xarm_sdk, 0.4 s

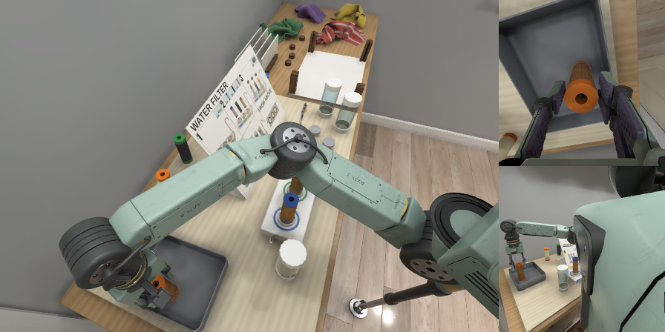R 495 521 117, 0 0 -100, -36 93 0, 45. Base. Camera 299 396 685, 50 -31 -81, -55 -84 -2
arm.set_servo_cartesian([495.3, 521.1, 116.6, 179.9, -0.2, -158.6])
arm.set_gripper_position(317)
base.move(0.0, 0.0, 0.0)

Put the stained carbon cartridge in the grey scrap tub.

arm.set_servo_cartesian([495.2, 521.1, 120.2, 180.0, -0.2, -158.7])
arm.set_gripper_position(397)
base.move(-0.1, -0.2, 0.0)
